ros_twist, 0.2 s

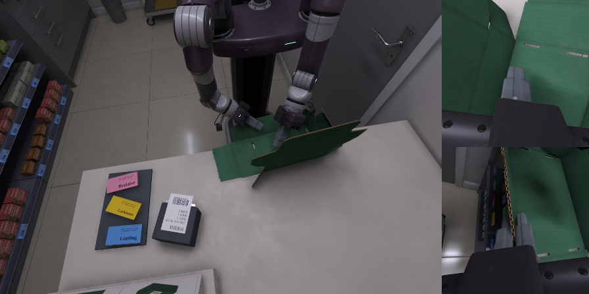R 373 -86 898, 30 76 -58, 82 10 56, 7. L 493 -48 945, 51 -40 -76, -86 -20 -47, 0. Base. Camera 852 -238 1605, -50 -1 -87, 13 99 -9

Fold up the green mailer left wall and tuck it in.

right_twist: {linear: {x: 0.025, y: 0.017, z: 0.023}, angular: {x: -0.09, y: 1.11, z: -0.19}}
right_gripper: {position: 0.000}
left_twist: {linear: {x: -0.041, y: 0.151, z: 0.213}, angular: {x: -0.74, y: 0.10, z: 1.26}}
left_gripper: {position: 0.000}
cmd_vel: {linear: {x: 0.000, y: 0.000}, angular: {z: 0.00}}
